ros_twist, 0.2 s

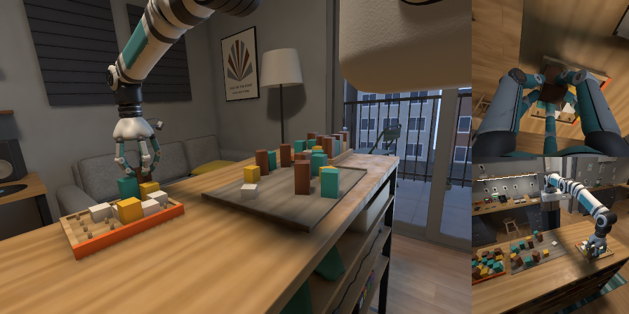R 796 162 105, -1 1 -100, -89 46 1, 39, tips 0 -27 145, 26 -8 146, 17 24 146, -15 22 146, -24 -8 145. Base. Camera 122 285 257, 81 -55 -22, -58 -81 -8

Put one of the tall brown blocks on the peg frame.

twist: {linear: {x: 0.000, y: -0.001, z: 0.002}, angular: {x: 0.00, y: 0.00, z: 0.00}}
gripper: {position: 0.025}
thumb: {thumb_x: 0.000, thumb_y: -0.029, thumb_z: 0.011}
index: {index_x: 0.060, index_y: -0.027, index_z: 0.031}
middle: {middle_x: 0.050, middle_y: 0.061, middle_z: 0.037}
ring: {ring_x: -0.038, ring_y: 0.055, ring_z: 0.032}
little: {little_x: -0.043, little_y: -0.038, little_z: 0.023}
cmd_vel: {linear: {x: 0.000, y: 0.000}, angular: {z: 0.00}}
